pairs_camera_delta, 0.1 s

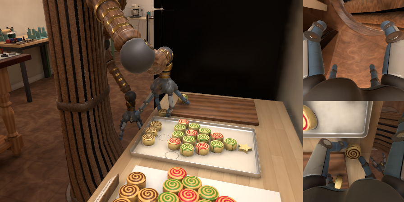R 61 51 1287, 0 93 38, -47 -33 82, 58, tips 0 -39 179, 146 0 158, 0 39 179, -146 0 157. L -146 229 1870, 0 93 38, -63 29 -72, 195, tips 0 110 179, 110 0 179, 0 -110 179, -110 0 179. Base. Camera 1442, 0 -93 -38

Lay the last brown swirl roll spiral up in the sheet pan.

R: position x=+0 y=+0 z=+0 grip=-12 thumb thumb_x=+0 thumb_y=+6 thumb_z=+0 index index_x=+0 index_y=+0 index_z=+0 middle middle_x=+0 middle_y=-6 middle_z=+0 ring ring_x=+0 ring_y=+0 ring_z=-1 | L: rotation rx=-0.1 ry=+0.0 rz=+0.0 | base forward=+0 left=+0 turn_left=+0.0
